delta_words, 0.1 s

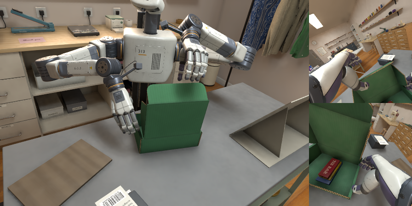R -28 477 597, 38 92 9, 21 1 -98, 66, tips 16 5 124, 21 85 125, 4 86 125, -13 88 122, -27 89 109. L 124 273 595, -13 86 -50, -16 48 87, 70, tips 15 -4 124, 21 -89 125, 3 -89 125, -12 -90 122, -27 -91 108. Base. Camera 562, 5 54 84, 100 -10 0

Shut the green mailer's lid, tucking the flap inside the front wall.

R right 4 down 18 away 1 tipleft 1 close 3t500503501i500501500m500500500r500500500l500499500 L right 2 near 25 tipaway 9 tipleft 2 open 1t500500500i500500500m500500500r500500500l500500500 B500500500
